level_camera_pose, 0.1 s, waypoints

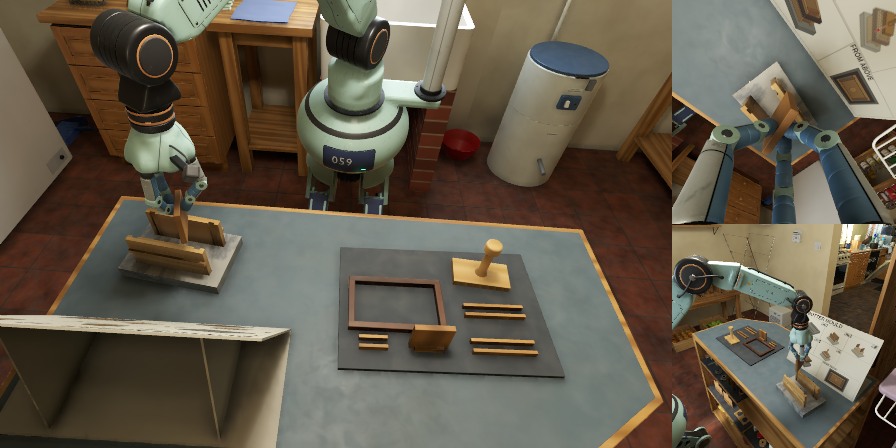R -252 469 470, -6 100 -7, -97 -8 -25, 4, tips 0 -17 146, 5 4 146, -6 4 146. Base. Camera 655, 3 73 68, 100 -3 0
R437617367494600493403492475004t500500500i500500500m500500500 B500500500

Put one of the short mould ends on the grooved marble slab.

R423618373492600498400492500002t500512494i484490489m514491490 B501499500
